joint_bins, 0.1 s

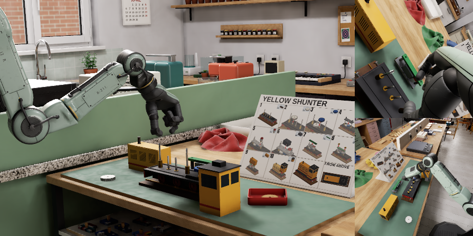R joints 29 9 114 8 -86 -38, 552 -230 183, -3 -28 -96, 99 10 -6, 32, tips 21 21 130, 22 91 132, 7 53 90, -13 48 79. Torso joints 787. Camera -829 -1331 532, 78 60 -17, 60 -80 -4

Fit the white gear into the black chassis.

121 123 132 130 128 131 70 128 128 128 128 128 128 128 128 128 128 128 128 128
